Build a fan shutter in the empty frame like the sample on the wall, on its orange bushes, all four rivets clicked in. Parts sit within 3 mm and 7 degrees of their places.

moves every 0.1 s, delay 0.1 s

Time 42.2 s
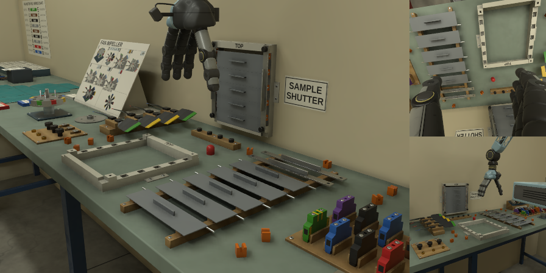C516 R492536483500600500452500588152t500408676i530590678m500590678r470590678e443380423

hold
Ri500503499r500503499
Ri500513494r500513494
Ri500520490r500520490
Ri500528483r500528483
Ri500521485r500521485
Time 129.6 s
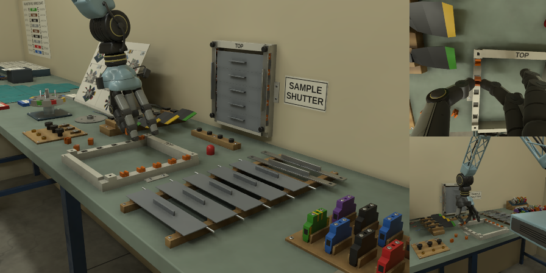C516 R443579527510599500562494422008t500482675i530599675m500514677r470596676e385418478

R500505501500500500500
hold
R500500499
hold
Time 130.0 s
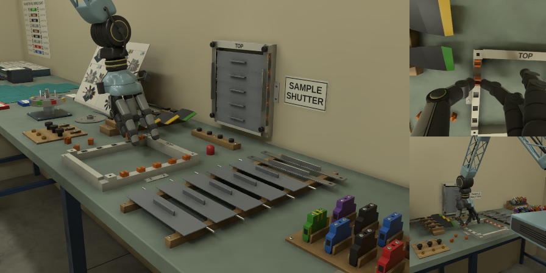C516 R443581527510599500562494422008t500482675i530599675m500514677r470596676e386420480

hold
hold
R499500500500498500500
R498501499500495500500
R498502498500495500500
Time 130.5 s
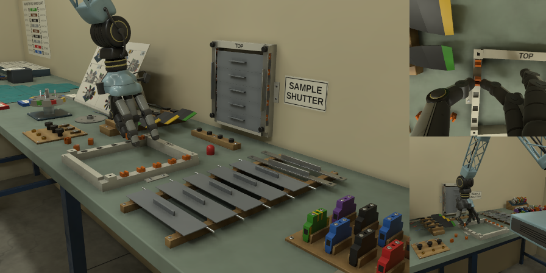C516 R443582527510599500563494423008t500482675i530599675m500514677r470596676e387420480

R499503498
R499504499
R499505499
R499505499
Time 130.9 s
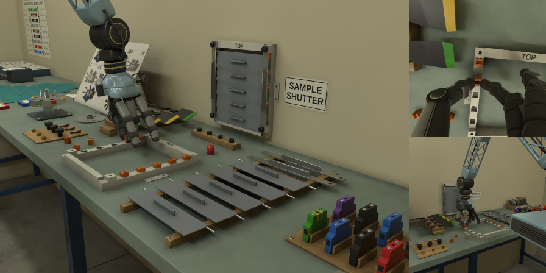C516 R443583526510599501566494425008t500482675i530599675m500514677r470596676e387420480

R499505499
R500504500
hold
hold
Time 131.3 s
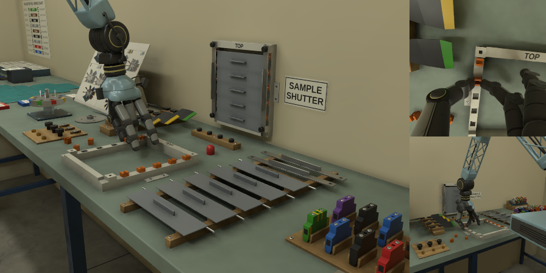C516 R442585526510599501566494425008t500482675i530599675m500514677r470596676e388421481

hold
Rt500507497i500499500m500489496r500499501
Rt500502499m500496499r500499500
Rt500499500i500501500m500501500r500500499
Ri500501500r500501500
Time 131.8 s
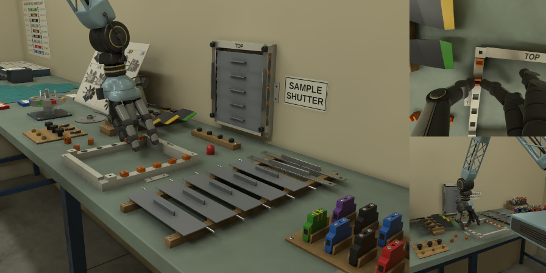C516 R442585526510599501566494425010t500482675i530597675m500515677r470595676e388421481

Rt500499500r500501500
Rt500499500m500500499
Rt500498500m500501500
Rt500498500m500502500
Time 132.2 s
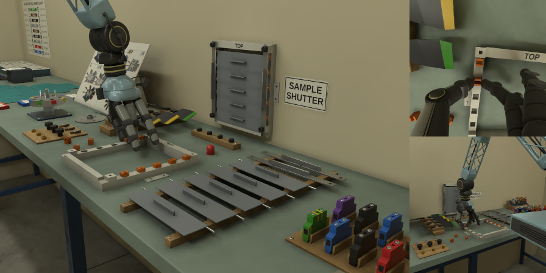C516 R442585526510599501566494425013t500480675i530599675m500517677r470596676e388421481

Rm500501500
Ri500510494m500502500r500511494
Rt500499500i500514491r500517490
Ri500515490m500502501r500517490
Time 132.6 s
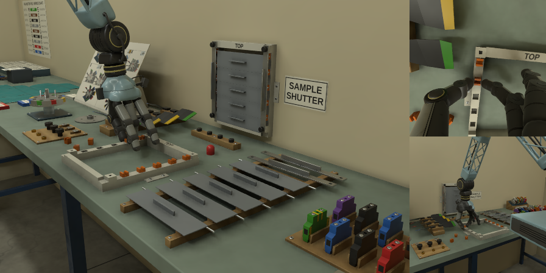C516 R442585526510599501566494425016t500479675i530603673m500518677r470601673e388421481

Rt500499501i500515489m500502501r500515490
R500499500t500497501i500513490m500504501r500512491
R500493500t500496500r500509492
R499485500500499500500t500497500i500505496m500503500r500506495
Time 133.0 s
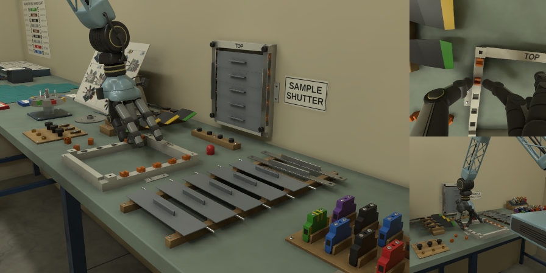C516 R442585526510599501566494425021t500477676i530621660m500521678r470620661e388421481

R496472500500496500500
R492464501500491500500i500501499
R484467504499481500500
R476478506498472501500
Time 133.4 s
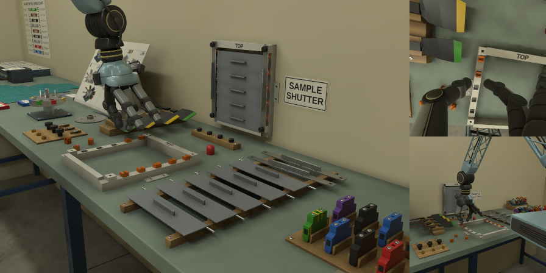C516 R440573527510599502572494431025t500475676i530624657m500523678r470625657e385415474

R469489509498464501500
R465494510498460501500
R462497509498458501500
R462499510498457501500
